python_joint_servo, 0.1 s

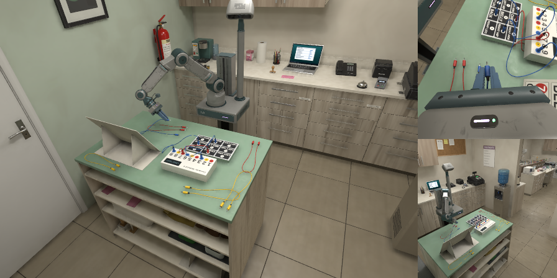R joints 26 40 -10 90 36 86 18, 515 -151 151, -11 68 -73, 93 32 16, 11. Torso joints 570. Base. Camera 1626 830 996, -70 -41 -58, -47 88 -6
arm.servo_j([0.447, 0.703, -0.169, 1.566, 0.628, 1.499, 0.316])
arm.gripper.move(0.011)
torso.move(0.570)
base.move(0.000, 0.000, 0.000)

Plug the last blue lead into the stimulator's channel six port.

arm.servo_j([0.432, 0.603, -0.170, 1.525, 0.506, 1.513, 0.200])
arm.gripper.move(0.000)
